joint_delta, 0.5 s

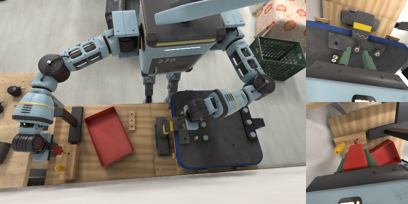R joints 99 74 -92 61 92 -83 -97, 439 -662 971, 0 0 -100, -99 10 0, 42. L joints 103 13 -89 98 88 -90 -12, 421 -4 1012, 1 0 -100, -99 11 -1, 37. Torso joints 488. Base. Camera 617 -271 1836, -38 14 -91, 17 98 7

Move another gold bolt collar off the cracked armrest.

R501501500501499499501490 L477501486497477518496500 B500500500
